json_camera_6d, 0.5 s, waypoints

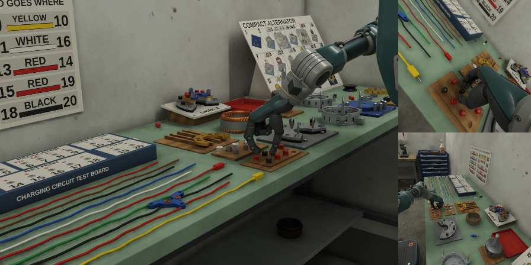R 158 41 1145, 4 96 26, -93 -6 37, 21, tips 15 29 125, 24 65 125, 6 65 126, -10 41 66, -21 39 60. Base. Camera 368, -4 -96 -27
{"arm": {"position": [0.158, 0.041, 1.145], "rotation": [-0.368, 0.258, -0.893, -0.929, -0.062, 0.365], "gripper": 0.021, "thumb": [0.015, 0.029, 0.125], "index": [0.024, 0.065, 0.125], "middle": [0.006, 0.065, 0.126], "ring": [-0.010, 0.041, 0.066], "little": [-0.021, 0.039, 0.060]}, "base": [0.000, 0.000, 0.000]}

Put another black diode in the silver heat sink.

{"arm": {"position": [0.158, 0.043, 1.145], "rotation": [-0.369, 0.258, -0.893, -0.929, -0.063, 0.365], "gripper": 0.008, "thumb": [0.015, 0.036, 0.125], "index": [0.024, 0.059, 0.125], "middle": [0.006, 0.059, 0.126], "ring": [-0.010, 0.041, 0.066], "little": [-0.021, 0.039, 0.060]}, "base": [0.000, 0.000, 0.000]}
